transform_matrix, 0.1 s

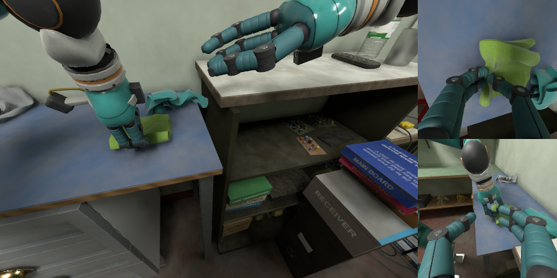R 413 -12 1007, -6 94 -35, 100 8 5, 40, tips 0 -29 145, 12 28 147, -12 28 147. L 444 153 848, 31 7 -95, 92 23 32, 0, tips 0 6 146, 12 -5 147, -12 -6 147. Base. Head 0 40. Camera 193 0 1053, 77 0 -64, 0 -100 0
right matrix: -0.079 0.995 -0.058 0.413 0.342 0.082 0.936 -0.012 0.936 0.054 -0.346 1.007; gripper: 0.040; thumb: 0.000 -0.029 0.145; index: 0.012 0.028 0.147; middle: -0.012 0.028 0.147
left matrix: -0.237 0.921 0.309 0.444 0.972 0.226 0.070 0.153 -0.005 0.317 -0.948 0.848; gripper: 0.000; thumb: 0.000 0.006 0.146; index: 0.012 -0.005 0.147; middle: -0.012 -0.006 0.147
base: 0.000 0.000 0.000
head: 0.000 0.699

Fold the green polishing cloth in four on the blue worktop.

left matrix: -0.237 0.921 0.310 0.444 0.972 0.226 0.070 0.153 -0.005 0.318 -0.948 0.850; gripper: 0.036; thumb: 0.000 0.029 0.146; index: 0.012 -0.028 0.147; middle: -0.012 -0.028 0.147
